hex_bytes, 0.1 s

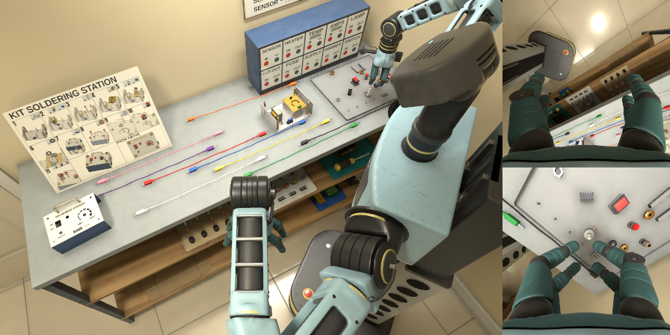R 418 866 933, 0 100 0, 29 0 96, 18, tips 19 -17 131, 19 17 131, -19 17 131, -19 -17 131. L -31 747 283, -1 100 0, -99 -1 14, 112, tips 19 66 131, 19 -66 131, -19 -66 131, -19 66 131. Base. Camera 963, -4 84 54, 100 5 0

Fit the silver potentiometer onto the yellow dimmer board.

7F880E8697F87FA839D6B800800800800800800800800800800800800800800800800800800000800800800800800800800800800800800800800800800
